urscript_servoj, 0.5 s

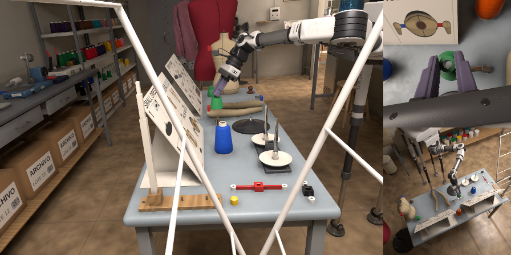R joints -33 109 95 102 106 66 -71, 845 -171 167, 58 -6 -82, -10 -100 1, 21. Torso joints 602. Base. Camera 1212 851 467, -22 -90 -38, -96 27 -8
servoj([-0.5798, 1.8967, 1.6643, 1.7859, 1.8535, 1.1519, -1.2453])
rq_move(207)
set_torso([0.602])
set_base([0.000, 0.000, 0.0000])

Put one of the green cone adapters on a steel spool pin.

servoj([-0.8408, 1.9071, 1.4524, 1.9573, 1.8002, 1.3511, -1.2979])
rq_move(254)
